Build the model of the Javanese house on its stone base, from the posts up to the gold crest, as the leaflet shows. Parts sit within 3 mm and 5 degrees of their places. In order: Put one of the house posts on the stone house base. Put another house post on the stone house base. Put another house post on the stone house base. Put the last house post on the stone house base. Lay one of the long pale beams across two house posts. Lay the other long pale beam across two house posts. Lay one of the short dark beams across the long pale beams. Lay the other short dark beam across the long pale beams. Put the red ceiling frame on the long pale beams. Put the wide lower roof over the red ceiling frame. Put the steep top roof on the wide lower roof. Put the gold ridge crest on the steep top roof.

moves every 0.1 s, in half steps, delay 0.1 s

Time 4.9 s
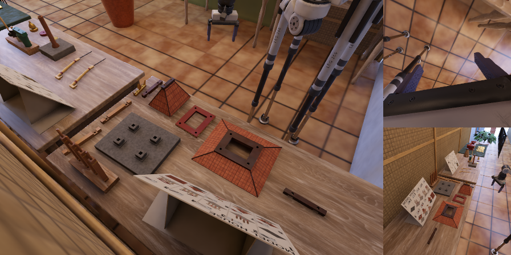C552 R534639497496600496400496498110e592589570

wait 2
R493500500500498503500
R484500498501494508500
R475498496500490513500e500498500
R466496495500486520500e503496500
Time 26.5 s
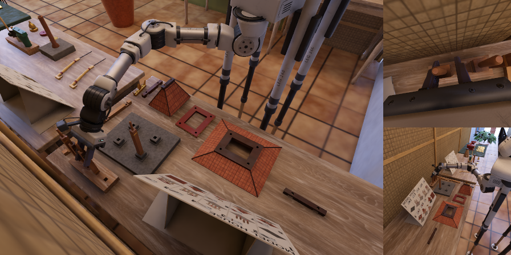C552 R405661342464579451418499558031e462609453

hold
hold
hold
hold
R500488500
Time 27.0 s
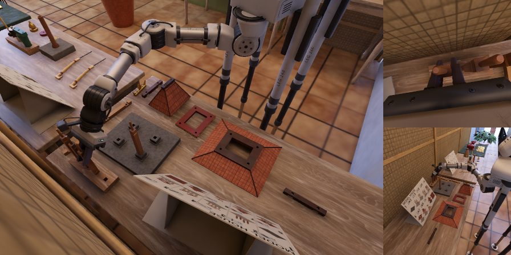C552 R405661342464579451418499558017e462609453

R499472503
R504456511
R510448526
R524452555500498500500
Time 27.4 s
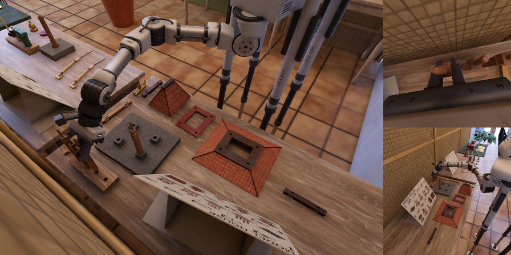C552 R406654343464579451418499558017e462606455

R536464581
R541474594499496498500
R542482596
R539490590502496499500
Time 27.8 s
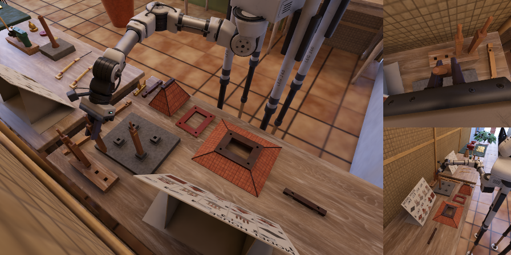C552 R414647361465579450417499556017e465600472

R535500579
R524510551
R511516524499498498500
R504514507
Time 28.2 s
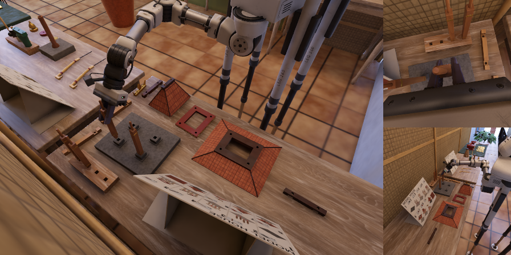C552 R420646375465579450417499555017e471599489

R501508502
hold
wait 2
R501502502
R499506503
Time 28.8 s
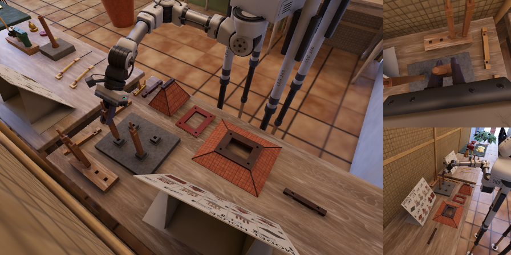C552 R420649376466579449416499555017e471600490

R499508503
R499508503
R501508502
R500508500
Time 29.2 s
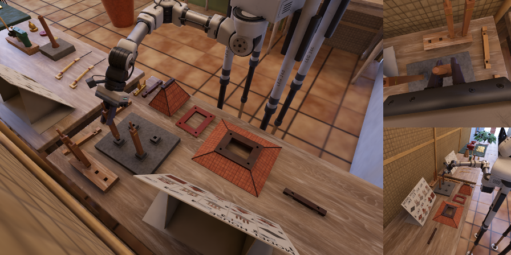C552 R420650376466579449416499555017e471601491

R500508500
R500510500
R500510500
R500510500
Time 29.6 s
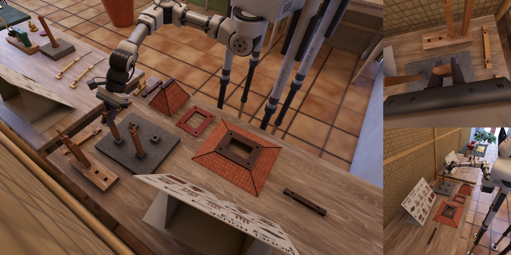C552 R420652376466579449416499555017e471602491

R500510500
R500510500
R500510500
R500510500
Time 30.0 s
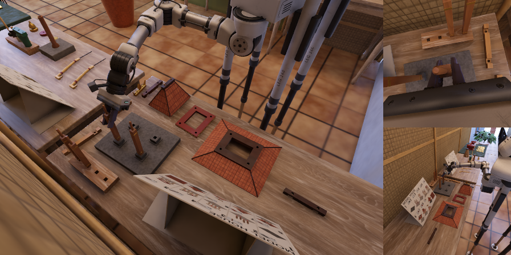C552 R420654376466579449416499555017e471603491

R500506500
R500502500
hold
hold
R500502500500500500521
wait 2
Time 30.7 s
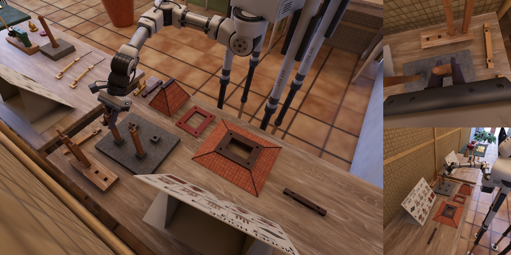C552 R420655376466579449416499555017e471604491

hold
hold
hold
hold
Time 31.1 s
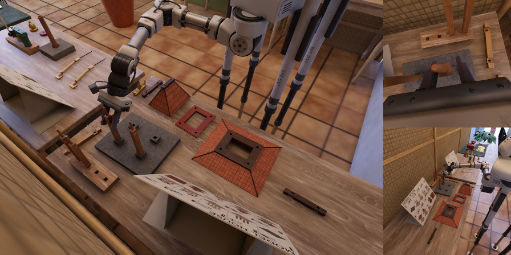C552 R420656376466579449416499555038e471604491

hold
R501498502
R504490507
R509476516
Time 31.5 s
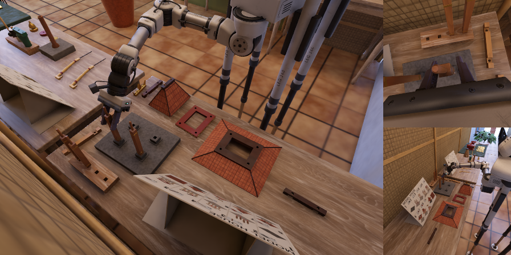C552 R421655376466579449416499555038e471604491

R517456527
R525436536
R523418537
R514408524500500500497
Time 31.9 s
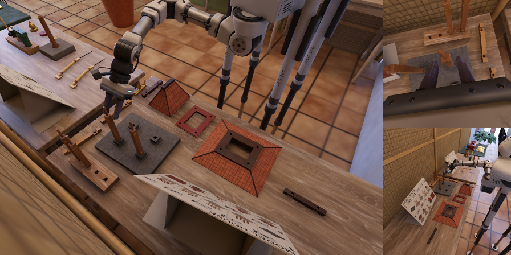C552 R425644383466579449416499555038e474599496

R488420491502502499497
R459444456
R439478431502502499500
R430508424502504499497
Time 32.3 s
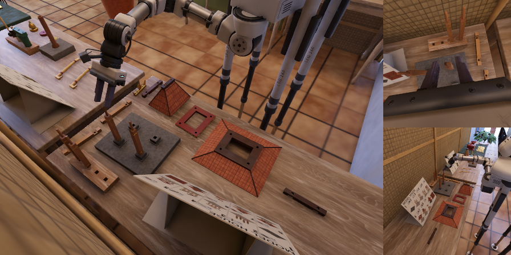C552 R420629378466580450417500556035e474591493

R433536430
R439556436503504501500
R448566444
R459564452
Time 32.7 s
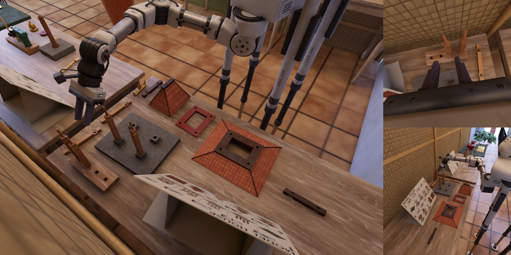C552 R406637364466581453418499557032e466595474

R473550469
R485532481
R493516492
hold
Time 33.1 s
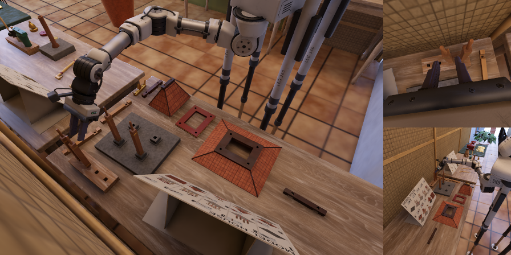C552 R401646358466581453418499558032e464601465

R500502500
hold
R499502498
R497508495
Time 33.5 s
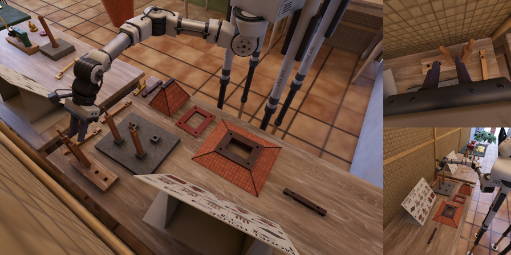C552 R401647357465581453418499558032e464601465

R491520489
R487534480
R483546473
R483544473
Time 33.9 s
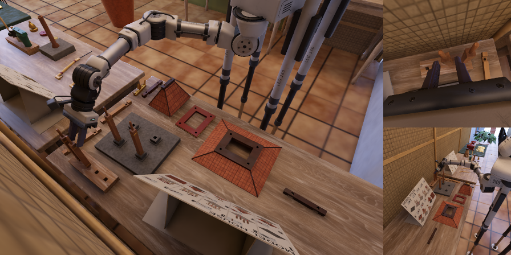C552 R399652354466581452418499558032e463604462

R484536479
R487526485
R491520489
R496512493
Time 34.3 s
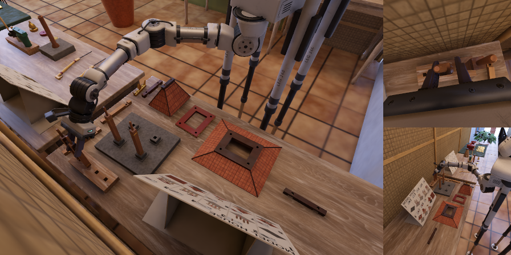C552 R395660350466581452418499558032e462609455

R499504498
hold
R500500500500500500468
hold
hold
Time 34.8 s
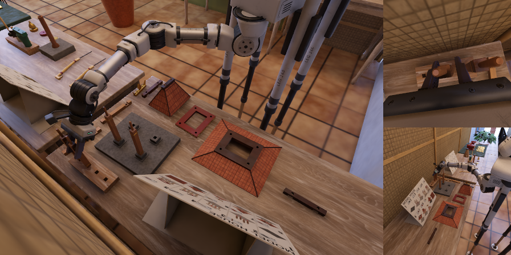C552 R395661349465581453418499558032e462610454

hold
hold
hold
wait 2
R500486500
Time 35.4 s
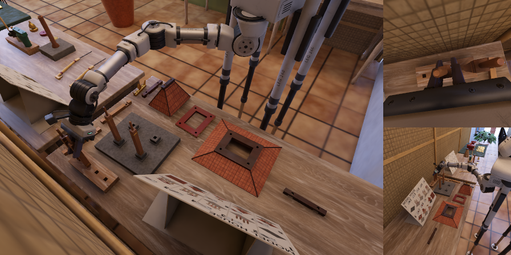C552 R395661349466581452418499558017e462610454

R501472502
R510456506
R523446512
R548442524500498500500
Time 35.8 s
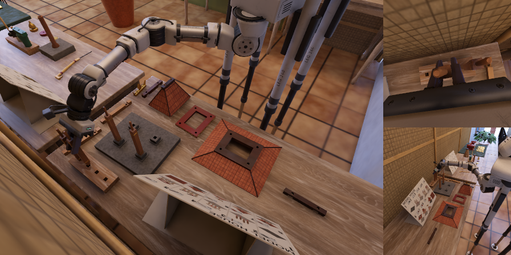C552 R397654350465581452418499558017e462607455

R572446535
R587456541
R593464544499498498500
R594474546
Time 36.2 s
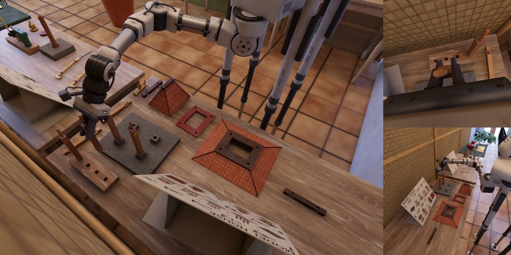C552 R413643357465580452418499557017e465598468

R595482547501498497500
R597490547
R599500546502498499500
R599510546
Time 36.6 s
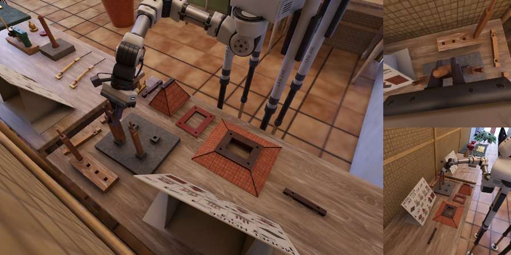C552 R434640367466581452417499556017e470591483

R593518544499498498500
R584528540499496498500
R574532534
R547530522
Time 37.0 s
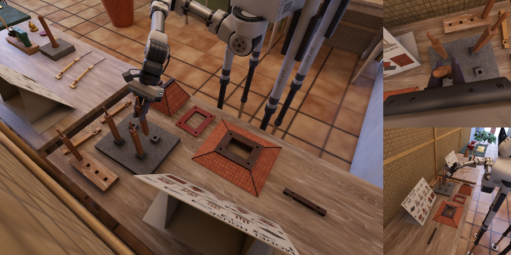C552 R453644376467580451416499555017e475589494

R521524509
R506516503
R503508501
hold
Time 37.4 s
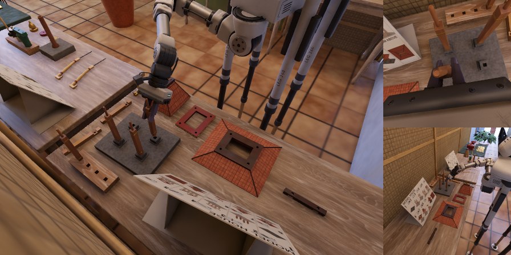C552 R458649378467581451416499555017e476591497

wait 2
R500502500
R500506500
R500508500
R500508500
